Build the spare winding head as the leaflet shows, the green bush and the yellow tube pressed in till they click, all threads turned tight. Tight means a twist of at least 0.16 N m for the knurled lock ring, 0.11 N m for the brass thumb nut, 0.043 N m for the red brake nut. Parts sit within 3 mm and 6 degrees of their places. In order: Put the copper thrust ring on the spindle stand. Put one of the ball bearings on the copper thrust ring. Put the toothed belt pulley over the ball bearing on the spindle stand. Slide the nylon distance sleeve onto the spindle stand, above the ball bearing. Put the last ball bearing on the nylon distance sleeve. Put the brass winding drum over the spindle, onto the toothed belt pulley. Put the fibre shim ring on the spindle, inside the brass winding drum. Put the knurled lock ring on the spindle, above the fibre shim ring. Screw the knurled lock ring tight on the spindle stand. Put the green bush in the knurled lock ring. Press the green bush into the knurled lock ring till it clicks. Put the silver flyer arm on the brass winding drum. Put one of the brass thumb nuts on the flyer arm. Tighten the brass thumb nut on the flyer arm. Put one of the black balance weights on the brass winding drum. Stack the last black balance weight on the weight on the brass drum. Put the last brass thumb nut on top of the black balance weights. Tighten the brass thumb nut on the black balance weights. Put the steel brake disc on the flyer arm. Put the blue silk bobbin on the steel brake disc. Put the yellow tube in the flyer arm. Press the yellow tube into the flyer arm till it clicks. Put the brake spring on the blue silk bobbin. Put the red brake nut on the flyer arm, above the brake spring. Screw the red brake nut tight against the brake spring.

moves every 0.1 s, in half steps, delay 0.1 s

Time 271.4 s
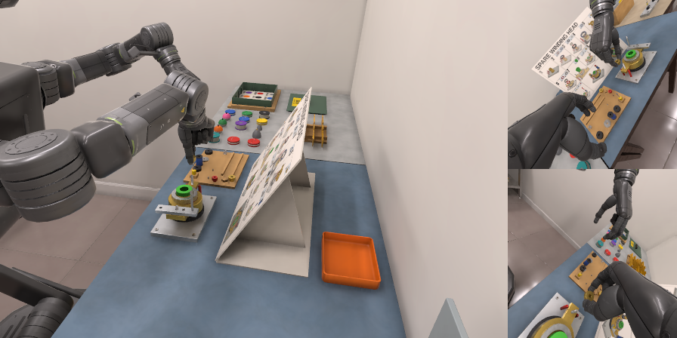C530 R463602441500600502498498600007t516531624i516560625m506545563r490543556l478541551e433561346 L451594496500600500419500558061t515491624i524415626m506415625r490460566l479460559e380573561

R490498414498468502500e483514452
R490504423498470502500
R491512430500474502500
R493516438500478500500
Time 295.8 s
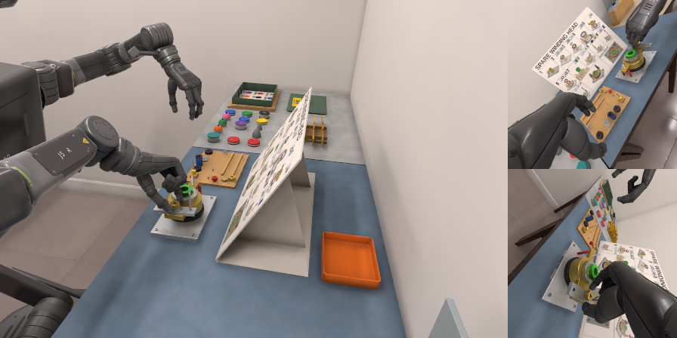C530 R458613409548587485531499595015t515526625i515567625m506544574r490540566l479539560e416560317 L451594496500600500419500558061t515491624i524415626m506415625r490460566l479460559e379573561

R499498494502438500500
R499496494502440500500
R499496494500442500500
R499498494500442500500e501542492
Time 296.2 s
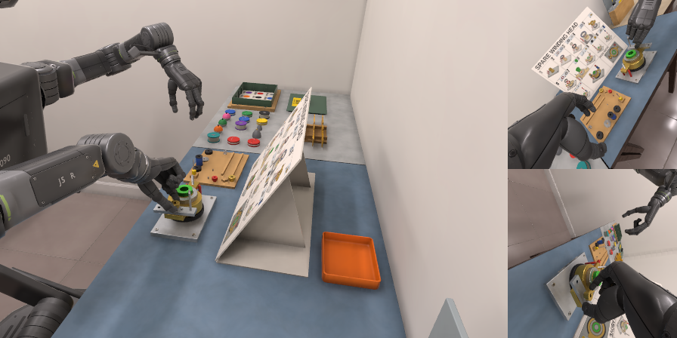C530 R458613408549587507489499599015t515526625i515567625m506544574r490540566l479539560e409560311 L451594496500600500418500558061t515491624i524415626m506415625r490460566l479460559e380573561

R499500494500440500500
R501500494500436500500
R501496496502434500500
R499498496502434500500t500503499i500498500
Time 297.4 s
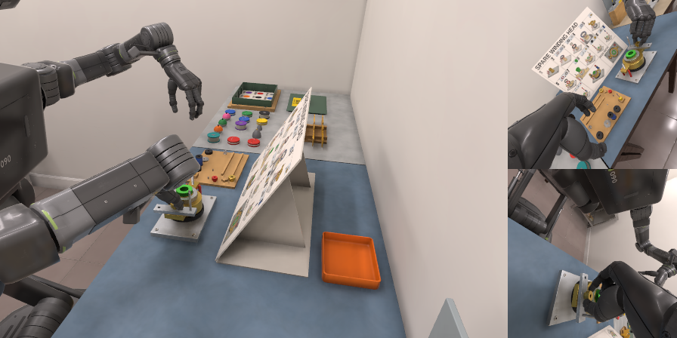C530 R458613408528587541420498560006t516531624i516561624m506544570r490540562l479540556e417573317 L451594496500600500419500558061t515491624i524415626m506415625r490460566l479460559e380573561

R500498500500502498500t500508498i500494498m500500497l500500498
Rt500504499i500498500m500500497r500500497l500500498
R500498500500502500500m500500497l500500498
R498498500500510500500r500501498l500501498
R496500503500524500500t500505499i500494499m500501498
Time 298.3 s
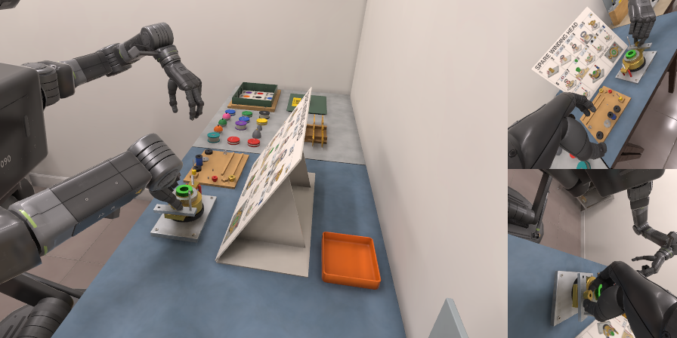C530 R458613408538587532438499579007t515532624i515561625m507545564r490542558l478541552e413571313 L451594496500600500419500558061t515491624i524415626m506415625r490460566l479460559e380573561

R496498503500558500500t502507499
R496498503500556500500
R496498503500556500500
R497498505502558500500
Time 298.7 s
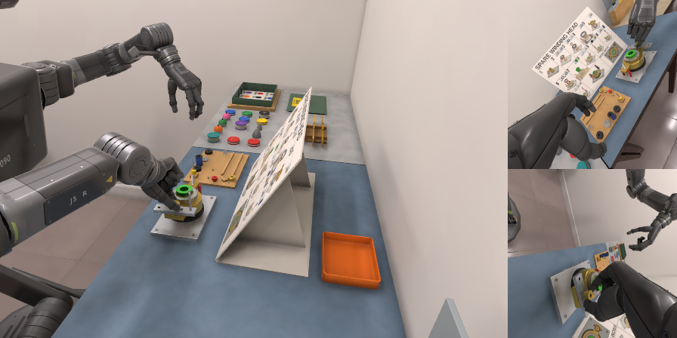C530 R458613408547587514474499597006t515532624i516561625m507545564r490543557l478541552e410564311 L451594496500600500418500558061t515491624i524415626m506415625r490460566l479460559e380573561

R497498505502558500500
R499498504500558500500t502508498
R499498504500558500500t503509497i501493498m500500499r500500499l500500499
R501498504500558500500t503511497i501491498e536498540
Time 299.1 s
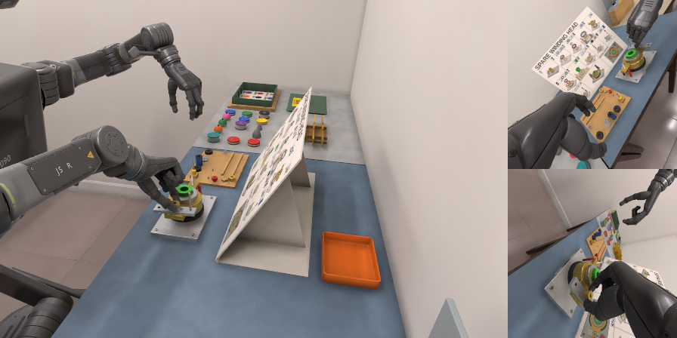C530 R458613409549587494514499599006t514532624i516561625m507545564r490543557l478541552e412559313 L451594496500600500419500558061t515491624i524415626m506415625r490460566l479460559e380573561

R501498504502558500500t503512496i501490497l500501499
R501496504502558498500t504513496i502489496m500500499r500501499
R501498504500560498500t503514496i502488496e545488565
R503498504498558500500
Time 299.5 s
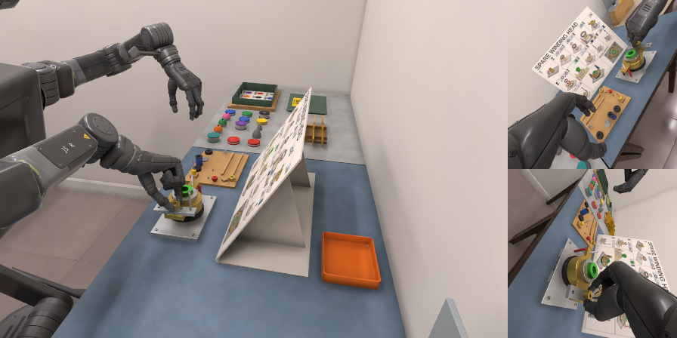C530 R458613409543587476552498586006t515532624i516561625m507545563r490543556l478542551e419559322 L451594496500600500419500558061t515491624i524415626m506415625r490460566l479460559e380573561

R503498504500558500500
R502498502500558500500
R502498502500556500500
R502498502498548500500e526492562
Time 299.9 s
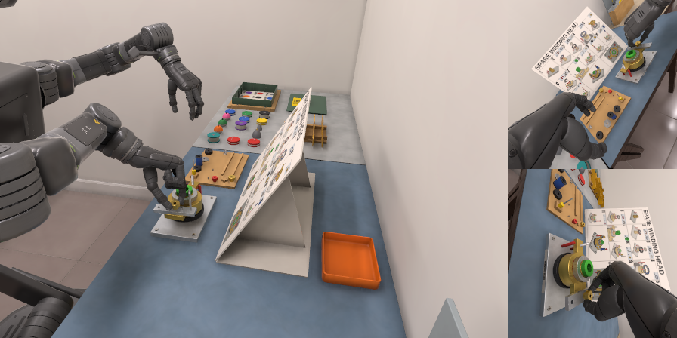C530 R459613409530587461581498558006t515532624i516560625m507545563r490543556l478542551e427557335 L451594496500600500419500558061t515491624i524415626m506415625r490460566l479460559e379573561

R500498500498534500500t502508498i501495499
R500498498498518500500t501500500i500501500
R500498498500508502500t500499500
Rt501499500i500501500
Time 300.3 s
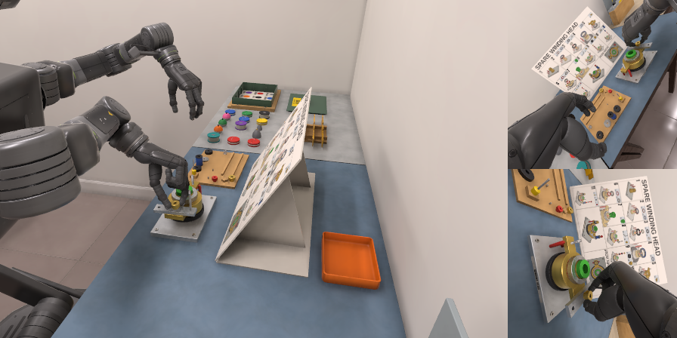C530 R459613409520587454593498536007t514531624i516561625m507545563r490543556l478542551e431556344 L451594496500600500418500558061t515491624i524415626m506415625r490460566l479460559e380573561

Rt501498500i500502500
Rt501498500i500503500
R498498498t500498500
Rt500498500i500502500m500499504r500498503l501498502
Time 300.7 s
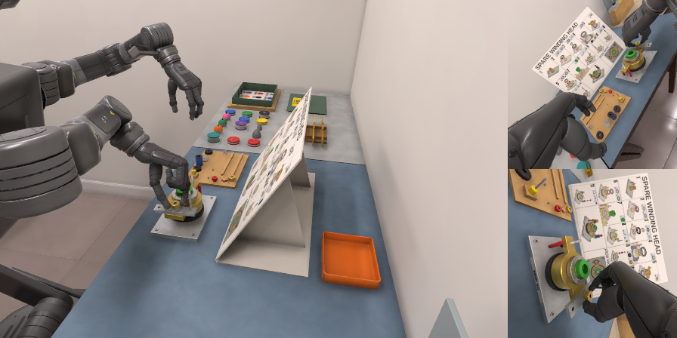C530 R459613409519587454594499535011t515528624i516564625m507545563r490543556l478542551e431557344 L451594496500600500419500558061t515491624i524415626m506415625r490460566l479460559e380573561

Ri499502500m500498507r500499503l500499503
Rm500499508r500498506l501498505
Ri499502501r500500504l500499504
R497498496500492498500m500501504r500500502
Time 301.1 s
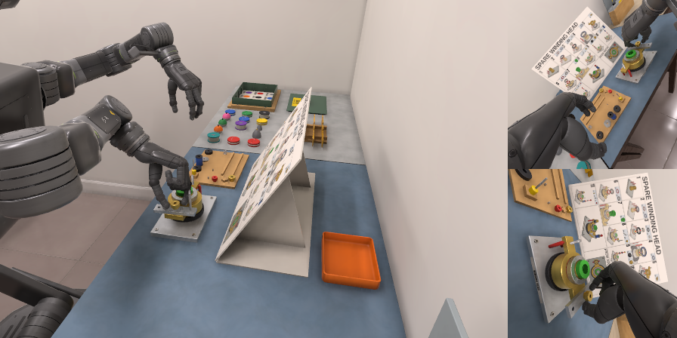C530 R459613409518587454594499535013t515527624i515566625m507543570r490541561l478540555e431557344 L451594496500600500419500558061t515491624i524415626m506415625r490460566l479460559e380573561

R495498497500478498500r500500502l500500502
R495498495500460500500m499500502r500500502
R495498495500446500500r500500502l501500502
R495498495500438500500m500500501r500500502e464502425
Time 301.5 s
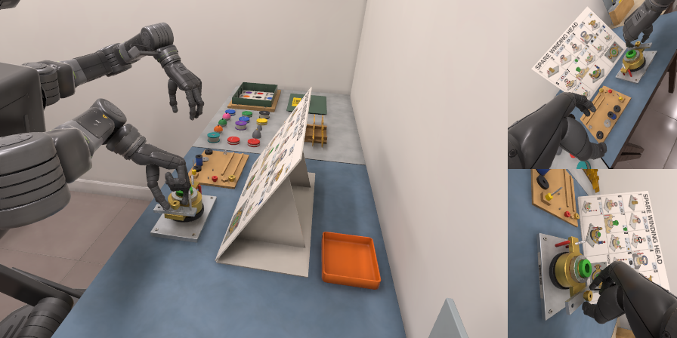C530 R459613409527587458585499553014t515527624i515568626m506543573r490541564l478540558e429557340 L451594496500600500418500558061t515491624i524415626m506415625r490460566l479460559e380573561

R493498493502434500500
R493496493502434500500r500499501l500499501
R495500493500434500500r500499501
R497500492500436502500
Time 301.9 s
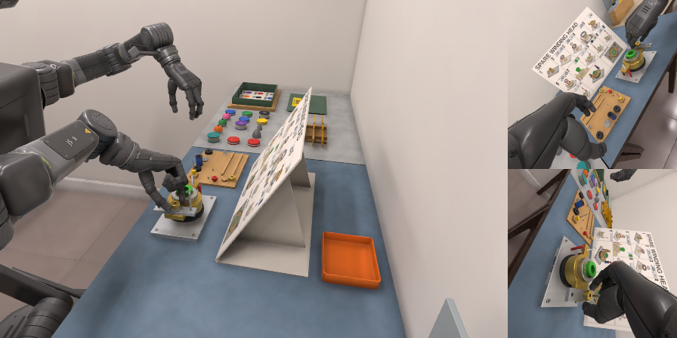C530 R458613409543586475552499585014t515527624i515568626m507543574r490541565l478539559e421558324 L451594496500600500419500558061t515491624i524415626m506415625r490460566l479460559e380573561

R497500492500436502500
R497498492502436500500e460494461
R499498494502438500500
R499496494500442500500
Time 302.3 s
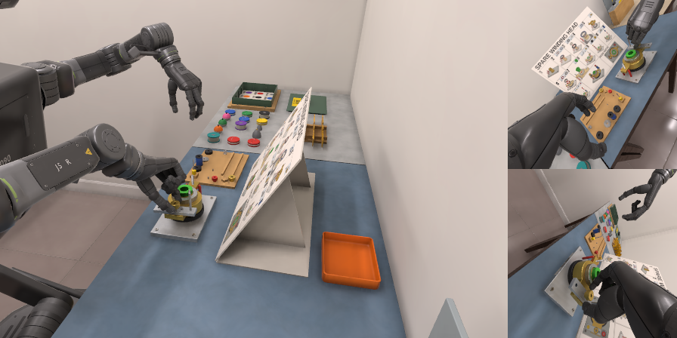C530 R458614409550587496509499600014t515527624i515568626m507543574r490540566l478539560e412559313 L451594496500600500418500558061t515491624i524415626m506415625r490460566l479460559e380573561

R501496494500444500500e492524487
R499498494500444500500
R499500494500440500500
R499498494500436500500
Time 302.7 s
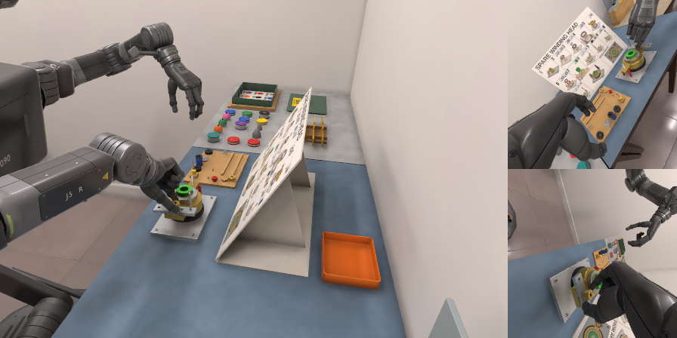C530 R458613408547587515470499596014t515527624i515568626m507543574r490540566l478539560e409562310 L451594496500600500419500558061t515491624i524415626m506415625r490460566l479460559e380573561

R499498496502432500500
R499496496502434500500t500502500i500497500
R499498496502442500500t501504499i501494498
R502498498500454500500t500502500i500498499
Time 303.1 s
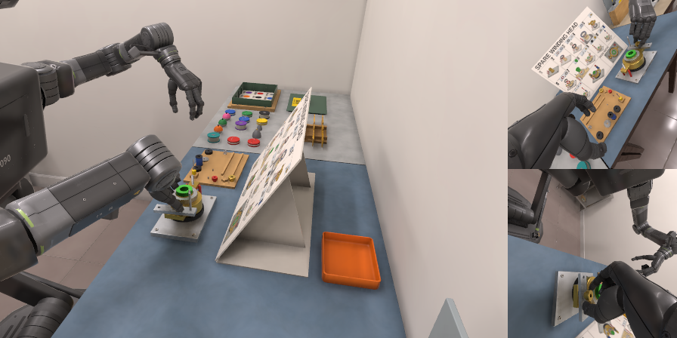C530 R458613408535587536431498573012t515528624i515566626m507543574r490540566l478539560e414571314 L451594496500600500419500558061t515491624i524415626m506415625r490460566l479460559e380573561

R500498498500474500500
R498498498500490498500
R498498498
hold
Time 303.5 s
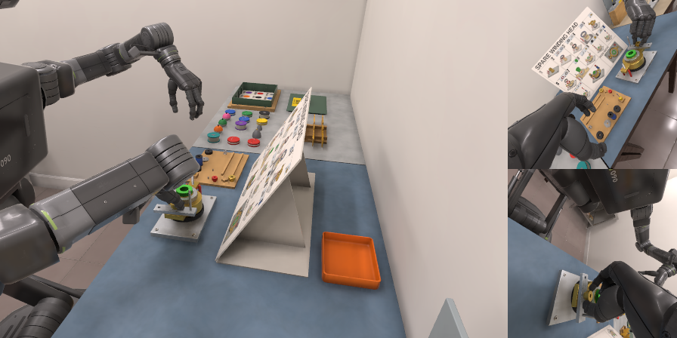C530 R458613408529587541420498560010t515529624i515565625m507543574r490540566l478539560e417573317 L451594496500600500419500558061t515491624i524415626m506415625r490460566l479460559e379573561

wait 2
Rt500502500i500500501
Rt500504500i500497501
R498498498500502500500t500505500i501496500
R498498498500504500500t499500500i501493500
R496498501500518500500t500502499i500497499
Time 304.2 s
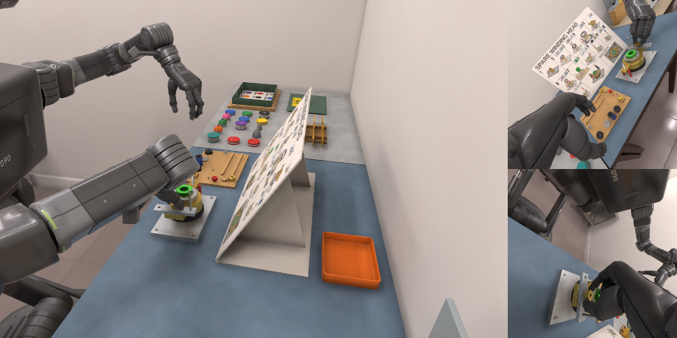C530 R458613408529587541420498561007t515531625i515563626m507543574r490540566l478539560e417573317 L451594496500600500418500558061t515491624i524415626m506415625r490460566l479460559e379573561

R496498501500532500500t501508498i501492498m500500499r500500499l501501499e482486479
R496498501500546500500t502514496i502488496m500500497r500500497l501500497
R496498501500554500500t502516495i502486495l501500497
R496498503500556500500m500500497r500500497l501500497
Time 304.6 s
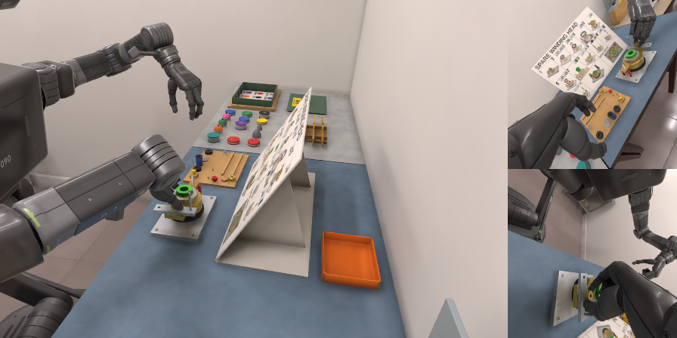C530 R458613408537587534434498575006t515532624i516561626m507544573r490540565l479539558e414570314 L451594496500600500419500558061t515491624i524415626m506415625r490460566l479460559e380573561

R496498503500556500500i502485495m500500497r500500497l501501497e481464487
R496498503500556500500m500500497
R496498503500558500500m500500497r500500497l500500498
R496498503500558500500t501514496m500500497l500500498
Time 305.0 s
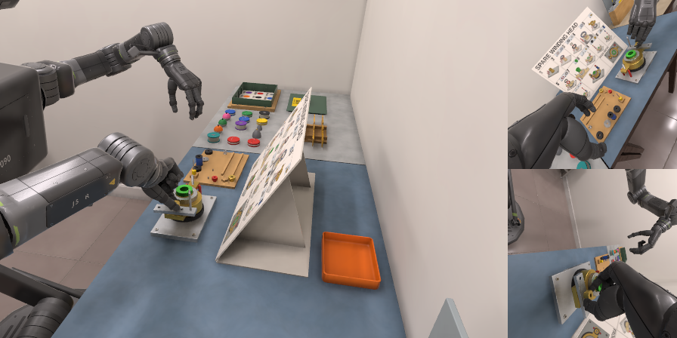C530 R458613408547587516469499595005t516533624i515561626m507544569r490540561l479540555e410564311 L451594496500600500419500558061t515491624i524415626m506415625r490460566l479460559e380573561

R497498505500556500500m500500497r500501497l500500498
R497498505502556500500
R499498504502558500500m500500497l500501499
R501498504502558500500r500501499
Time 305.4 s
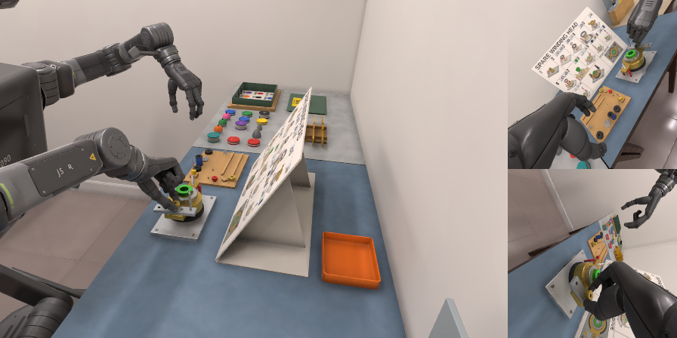C530 R458613409549587497508499600005t515532624i515561626m507544566r490541558l479540552e411558313 L451594496500600500419500558061t515491624i524415626m506415625r490460566l479460559e380573561

R501498504500558500500
R501498504500560500500m500501499r499501499l500501499e542490551
R501496504500558498500
R502496502500558498500
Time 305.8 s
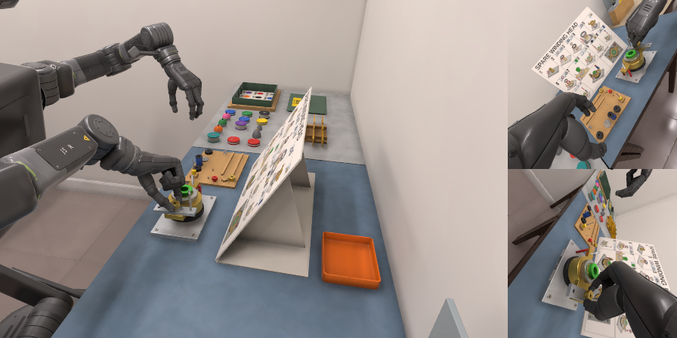C530 R458613409544587478547499588005t515532624i515561626m507544563r490542557l478541552e418558321 L451594496500600500419500558061t515491624i524415626m506415625r490460566l479460559e380573561

R502498502500558500500
R502498502500558500500
R502498502500556500500e533490569
R502498500500550500500
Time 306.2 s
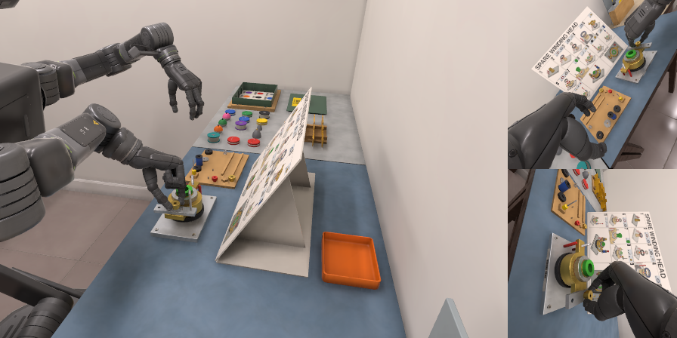C530 R459613409532587462578499562006t515532624i515561626m507545563r490542556l478541551e427557334 L451594496500600500419500558061t515491624i524415626m506415625r490460566l479460559e380573561

R502498500500542500500t501511497i502489497r500501499
R500498500500526500500t500504499i500496499r500501500
Rt500499500i500501500r500499500
R498498498500502500500t500499500r500499500
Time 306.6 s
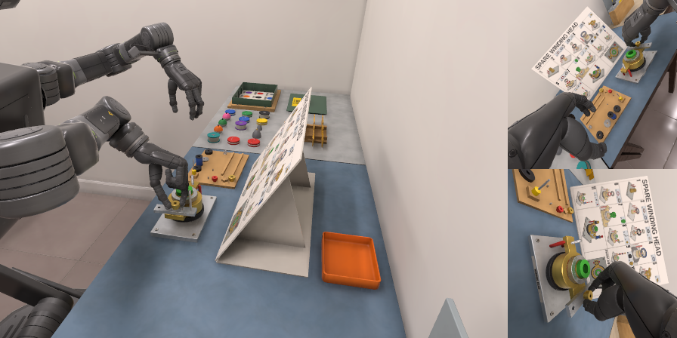C530 R459613409519587454593499536007t515531624i515561626m507545563r490543556l478541551e431556344 L451594496500600500418500558061t515491624i524415626m506415625r490460566l479460559e380573561

Rt501499500i500502500
Rt500498500i499502500
Rt500495500i499505500m500500502r500500502l500499501
Rt500496500r500499504
